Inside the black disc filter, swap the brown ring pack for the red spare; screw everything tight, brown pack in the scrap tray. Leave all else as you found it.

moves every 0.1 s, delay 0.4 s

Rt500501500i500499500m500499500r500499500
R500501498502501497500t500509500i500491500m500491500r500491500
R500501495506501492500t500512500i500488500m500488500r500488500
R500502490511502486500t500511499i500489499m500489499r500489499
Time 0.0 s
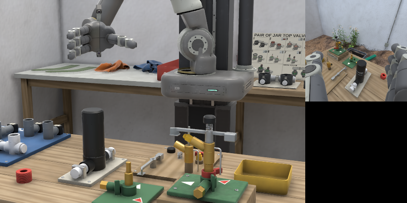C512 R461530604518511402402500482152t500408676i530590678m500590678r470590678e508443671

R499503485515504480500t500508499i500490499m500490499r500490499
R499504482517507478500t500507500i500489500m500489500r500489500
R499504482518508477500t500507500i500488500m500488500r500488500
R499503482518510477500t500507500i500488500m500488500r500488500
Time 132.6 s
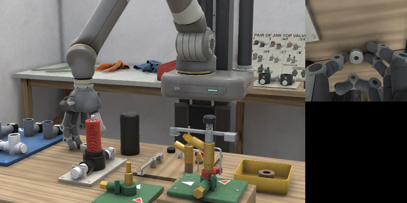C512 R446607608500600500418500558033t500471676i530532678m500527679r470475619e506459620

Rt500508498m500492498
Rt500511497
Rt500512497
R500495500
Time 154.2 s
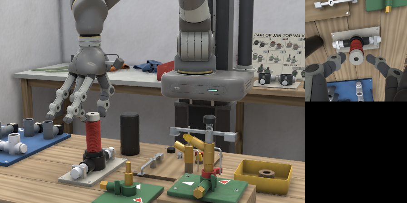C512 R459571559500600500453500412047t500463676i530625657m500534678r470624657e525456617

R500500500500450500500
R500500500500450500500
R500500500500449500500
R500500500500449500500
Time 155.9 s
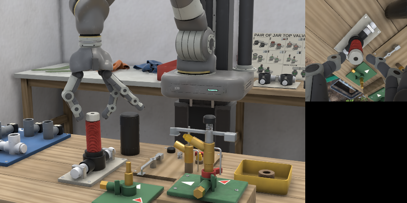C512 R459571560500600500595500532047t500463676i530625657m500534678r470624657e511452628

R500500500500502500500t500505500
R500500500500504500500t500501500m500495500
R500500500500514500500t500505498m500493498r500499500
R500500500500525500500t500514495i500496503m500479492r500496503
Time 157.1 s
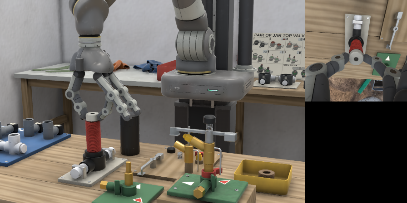C512 R459571559500600500588500453028t500473675i530617664m500525677r470615664e514453625

R500499500500553500500i500495503r500492505
R500499500500553500500i500495503r500491504
R500499500500552500500
R500499500500552500500e515506488
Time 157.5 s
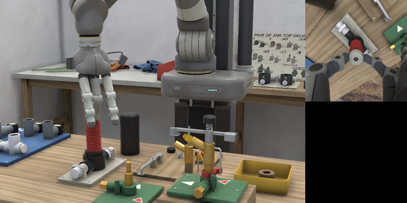C512 R459571559500600500527500404028t500473675i530606671m500525677r470607670e519454621

R500499500500552500500r500498501
R501499500500553500500
R500499500500553500500
R500499500501552500500
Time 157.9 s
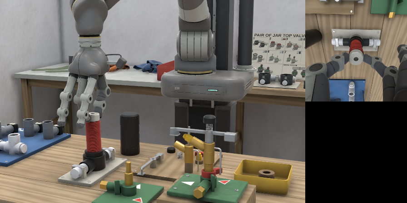C512 R459571560500600500458500409028t500473675i530602673m500525677r470598675e524455618

R500499500501552500500e518512484
R500499500500553500500
R500499500500552500500
R500499500500552500500
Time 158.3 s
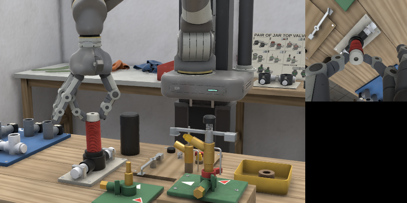C512 R459571560500600500402500478028t500473675i530601674m500525677r470595676e531459612

R500499500500552500500e519519482
R500499501500553500500
R500499500500552500500
R500499500500552500500
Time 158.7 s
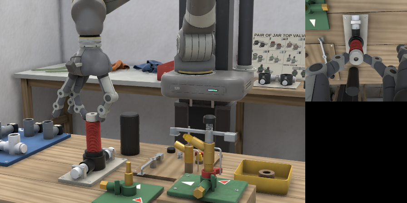C512 R459571560500600500411500547028t500473675i530601674m500525677r470594676e538464605

R500499500500553500500
R500499500500553500500
R500499501500552500500
R500499501500551500500e511532483
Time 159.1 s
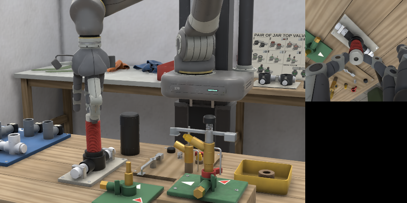C512 R459571559500600500472500596028t500473675i530601674m500525677r470594676e546473597

R500499500500546500500
R500499500500541500500
R500499500500534500500
R500499500500528500500
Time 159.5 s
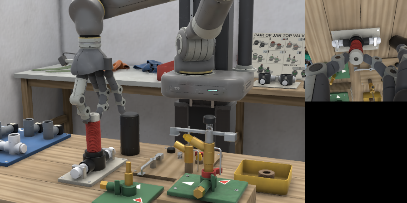C512 R459571559500600500551500586028t500473675i530601674m500525677r470594676e552485589

R500499501500522500500
R500499503500515500500
R500499503500508500500
hold
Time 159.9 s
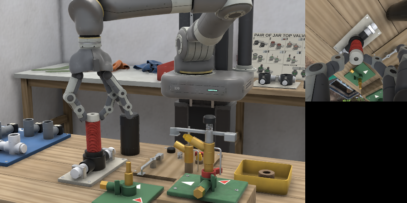C512 R459571559500600500595500531029t500473675i530601674m500525677r470594676e555497584

R500499504
hold
Rt500519493i500499500m500472489
Rt500511499i500498501m500478494
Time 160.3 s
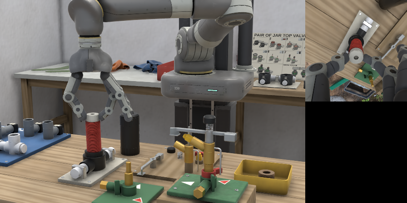C512 R459571559500600500600500509028t500473675i530601674m500524677r470594676e555501582

Rt500485508i500495502m500509506r500498501
Rt500453506i500493503m500538507r500497502
Rt500444502i500492503m500561501r500496502
Rt500447494m500555496
Rt500470493
Rt500484494m500515495
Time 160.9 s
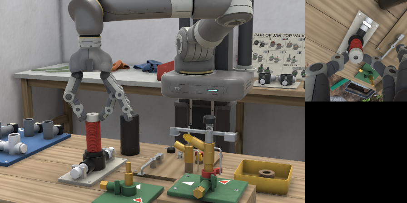C512 R459571559500600500600500508031t500471678i530599675m500525679r470594676e555501582

Rt500492497
R500499500t500499498i500495500m500498499r500496500
R500492500t500509499i500488500m500489500r500488500
R500485501i500488500m500488500
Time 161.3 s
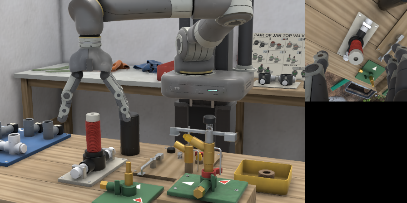C512 R459571560500600500600500508146t500415679i530591678m500584680r470591678e555501582

R502479504500495500500t500510499i500489499m500489499r500489499
R505477508500487500500t500508499i500489499m500489499r500489499
R508484514500471500500t500507500i500489500m500489500r500489500
R510494518500456500500t500506500i500487500m500488500r500488500
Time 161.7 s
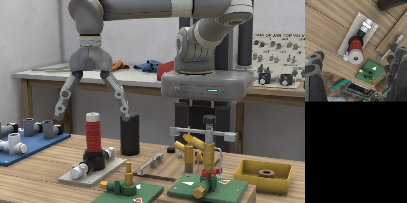C512 R459571560500600500600500508152t500410677i530588678m500587678r470588679e555501583

R511500520501449500500t500507499i500487500m500487500r500487500
R512501522501447500500t500508499i500488500m500488500r500488500
R513502523500447500500t500509499i500489500m500489500r500488500
R514502523500447500500t500509500i500494500m500495500r500495500
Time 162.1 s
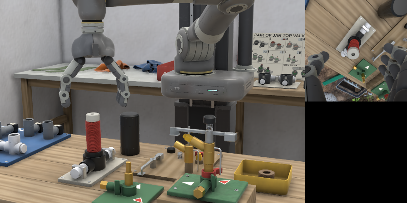C512 R461562563500600500595500531123t500423676i530570678m500570678r470571678e557490588

R514503522501447500500t500510500i500495500m500496500r500495500
R513502522501448500500t500511500
R513502523500447500500t500500501i500499500m500499500r500499500
R513502523500447500500t500505500i500495500m500495500r500495500
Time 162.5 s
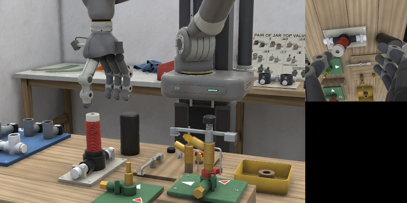C512 R466562571500600500553500585104t500430676i530558678m500557678r470558678e559472601

R513502523500448500500t500502500i500499500m500499500r500499500
R513503522501448500500t500505500
R513503522501448500500t500505500i500502500
R513504521500449500500t500505500i500499500m500498500r500498500
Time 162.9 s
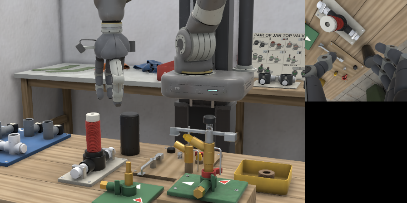C512 R472563582500600500464500593088t500441676i530552678m500552678r470552678e556455620

R511509519500454500500t500512499i500494500m500494500r500494500
R508514516501463500500t500501500i500501500m500501500r500501500
R505516509501479500500t500499500r500502500
R503516503
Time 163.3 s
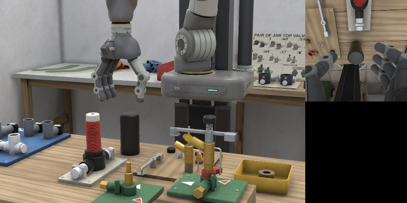C512 R478565593500600500408500538084t500443676i530551678m500551678r470551678e546443641

R501510502
hold
hold
hold
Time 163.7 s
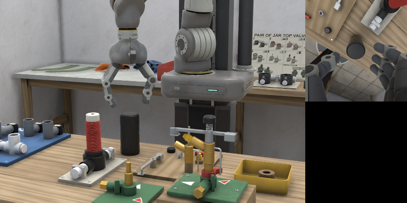C512 R482570599500600500401500484078t500449676i530550678m500550678r470550678e539440652

R500500499
hold
R500502500t500505500i500495500m500495500r500495500
R500507500
